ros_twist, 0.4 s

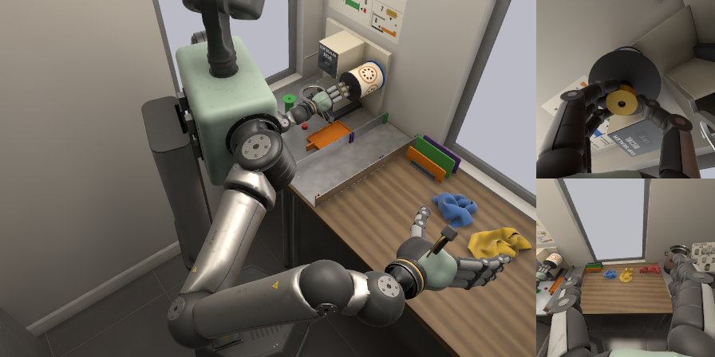R 322 -553 673, 90 32 -29, 33 -94 -3, 126, tips 0 -75 145, 23 74 147, 0 74 147, -23 74 147. L 615 443 210, 96 27 4, -13 59 -79, 36, tips 0 23 143, 23 -16 144, 0 -31 148, -23 -21 146. Base. Camera -100 -846 1317, 18 64 -75, 95 -32 -4

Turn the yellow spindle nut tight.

right_twist: {linear: {x: 0.000, y: 0.001, z: 0.001}, angular: {x: 0.00, y: 0.00, z: 0.00}}
right_gripper: {position: 0.126}
right_thumb: {thumb_x: 0.000, thumb_y: 0.000, thumb_z: 0.000}
right_index: {index_x: 0.000, index_y: 0.000, index_z: 0.000}
right_middle: {middle_x: 0.000, middle_y: 0.000, middle_z: 0.000}
right_ring: {ring_x: 0.000, ring_y: 0.000, ring_z: 0.000}
left_twist: {linear: {x: 0.000, y: 0.003, z: 0.006}, angular: {x: 1.88, y: 0.53, z: 0.11}}
left_gripper: {position: 0.021}
left_thumb: {thumb_x: 0.000, thumb_y: 0.000, thumb_z: 0.000}
left_index: {index_x: 0.000, index_y: 0.000, index_z: 0.000}
left_middle: {middle_x: 0.000, middle_y: 0.002, middle_z: -0.001}
left_ring: {ring_x: 0.000, ring_y: 0.003, ring_z: -0.002}
cmd_vel: {linear: {x: 0.000, y: 0.000}, angular: {z: 0.000}}
